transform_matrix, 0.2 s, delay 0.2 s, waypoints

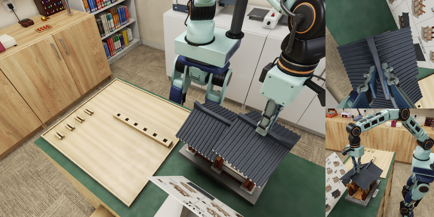R 476 420 273, -1 0 -100, 97 -23 -1, 12. Base. Camera 880 407 691, -54 -43 -72, -57 82 -6
matrix: 0.234 0.972 -0.006 0.476 0.972 -0.234 0.001 0.420 0.000 -0.006 -1.000 0.273; gripper: 0.012
base: 0.000 0.000 0.000

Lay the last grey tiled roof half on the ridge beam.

matrix: 0.119 0.993 -0.005 0.469 0.993 -0.119 0.001 0.437 0.000 -0.005 -1.000 0.246; gripper: 0.000
